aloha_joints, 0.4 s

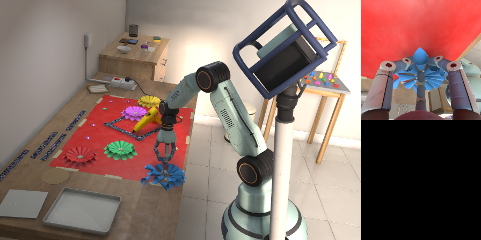R joints 41 29 104 18 50 139, 334 -277 785, -5 20 -98, -97 23 10, 33, tips 0 -23 148, 19 12 146, -24 14 147. Torso joints 158. Base. Camera 218 1137 1722, 4 -89 -45, -99 -11 13
[0.720, 0.509, 1.809, 0.319, 0.874, 2.428, 0.23, 0.000, -0.023, 0.148, 0.019, 0.012, 0.146, -0.024, 0.014, 0.147, 0.158, 0.000, 0.000, 0.000]

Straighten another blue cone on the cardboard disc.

[0.714, 0.534, 1.806, 0.314, 0.853, 2.435, 0.21, 0.000, -0.022, 0.147, 0.017, 0.010, 0.145, -0.023, 0.014, 0.147, 0.158, 0.000, 0.000, 0.000]
